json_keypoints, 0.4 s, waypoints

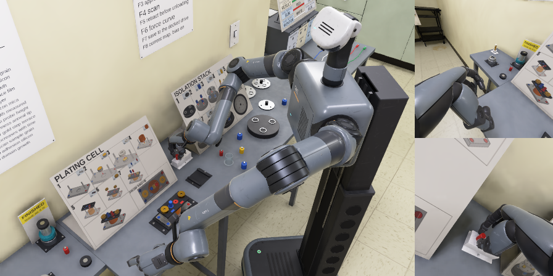R 536 -200 51, 0 0 -100, 65 -76 0, 0, tips 17 36 123, 25 60 124, 6 44 66, -13 42 58. L 637 309 129, 24 -60 -77, -86 -49 12, 23, tips 17 -19 108, 26 -73 109, 6 -44 75, -13 -41 67. Base. Camera 505 948 1167, -6 -74 -67, -100 8 0
{"right": {"points": [536.5, -199.9, 171.3, 529.9, -192.7, 51.2, 542.9, -207.9, 51.3], "thumb": [17.1, 35.6, 123.0], "index": [24.6, 59.6, 124.4], "middle": [5.6, 44.1, 65.9], "ring": [-13.4, 41.5, 58.2]}, "left": {"points": [608.1, 380.1, 221.5, 618.0, 298.0, 132.0, 655.2, 319.4, 126.9], "thumb": [17.4, -18.8, 107.5], "index": [26.4, -73.3, 109.3], "middle": [5.6, -43.6, 74.6], "ring": [-13.1, -40.6, 66.9]}, "base": [0.0, 0.0, 0.000]}

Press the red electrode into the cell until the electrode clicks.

{"right": {"points": [535.7, -198.8, 183.2, 529.1, -191.5, 63.1, 542.1, -206.7, 63.2], "thumb": [19.0, 40.8, 121.4], "index": [24.6, 54.6, 122.9], "middle": [5.6, 44.1, 64.8], "ring": [-13.3, 41.7, 57.8]}, "left": {"points": [608.1, 380.3, 221.5, 618.0, 298.2, 131.9, 655.2, 319.5, 126.8], "thumb": [17.5, -18.7, 107.5], "index": [26.6, -73.3, 109.2], "middle": [5.6, -44.2, 74.3], "ring": [-13.2, -40.6, 67.0]}, "base": [0.1, 0.0, 0.000]}
